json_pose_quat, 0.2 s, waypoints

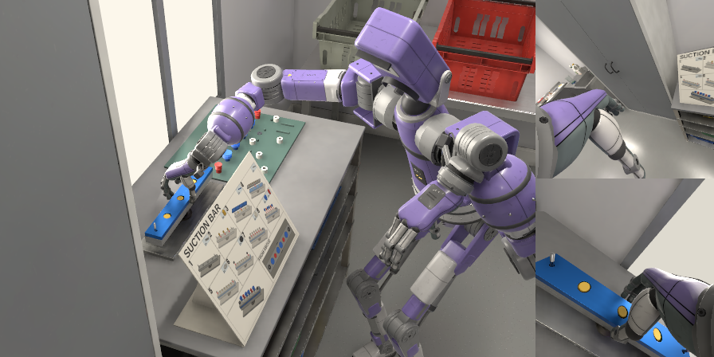R 611 -367 862, 1 0 -100, 65 -76 1, 54, tips 15 11 125, 23 80 125, 6 80 126, -11 43 56. L 434 388 1221, 0 0 -100, -100 0 0, 96, tips 15 12 123, 21 -106 124, 4 -106 125, -13 -107 122. Base. Camera 1072 984 2033, -38 -69 -62, -87 49 0
{"right": {"position": [0.611, -0.367, 0.862], "rotation": [0.002, 0.938, 0.346, 0.004], "gripper": 0.054, "thumb": [0.015, 0.011, 0.125], "index": [0.023, 0.080, 0.125], "middle": [0.006, 0.080, 0.126], "ring": [-0.011, 0.043, 0.056]}, "left": {"position": [0.434, 0.388, 1.221], "rotation": [0.001, -0.707, 0.708, -0.001], "gripper": 0.096, "thumb": [0.015, 0.012, 0.123], "index": [0.021, -0.106, 0.124], "middle": [0.004, -0.106, 0.125], "ring": [-0.013, -0.107, 0.122]}, "base": [0.000, 0.000, 0.000]}

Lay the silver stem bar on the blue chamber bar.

{"right": {"position": [0.610, -0.367, 0.862], "gripper": 0.065, "thumb": [0.015, 0.006, 0.124], "index": [0.023, 0.086, 0.125], "middle": [0.006, 0.086, 0.125], "ring": [-0.010, 0.040, 0.063]}, "left": {"rotation": [0.000, -0.707, 0.707, 0.000]}}
